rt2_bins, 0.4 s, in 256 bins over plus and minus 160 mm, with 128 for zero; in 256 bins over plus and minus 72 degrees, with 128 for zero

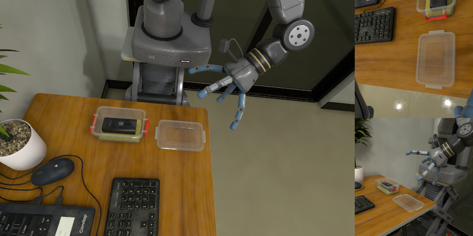R 360 138 182, 32 -65 -69, -53 48 -70, 126, tips 0 -90 112, 89 0 112, 0 89 112, -89 0 112. Camera 688 14 582, -55 9 -83, -2 99 12

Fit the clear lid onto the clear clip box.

0 131 116 110 168 114 64 0 128 128 128 128 128 128 128 128 128 128 128 128
